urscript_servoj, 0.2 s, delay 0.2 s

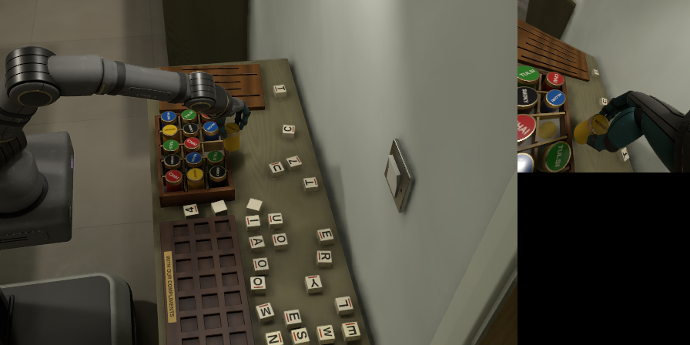R joints 38 30 44 95 7 33 -48, 558 50 129, 1 0 -100, 78 63 1, 32, tips 13 16 105, 18 62 105, 4 61 105. Torso joints 489. Base. Camera 409 -987 1139, 14 66 -74, 98 -17 3
servoj([0.6707, 0.5218, 0.7693, 1.6664, 0.1239, 0.5821, -0.8326])
rq_move(153)
set_thumb([0.013, 0.016, 0.105])
set_index([0.018, 0.062, 0.105])
set_middle([0.004, 0.061, 0.105])
set_torso([0.489])
set_base([0.000, 0.000, 0.0000])

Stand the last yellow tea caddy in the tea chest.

servoj([0.7208, 0.4090, 0.8442, 1.8756, 0.2002, 0.4709, -0.8375])
rq_move(200)
set_thumb([0.014, 0.028, 0.102])
set_index([0.018, 0.053, 0.104])
set_middle([0.004, 0.057, 0.104])
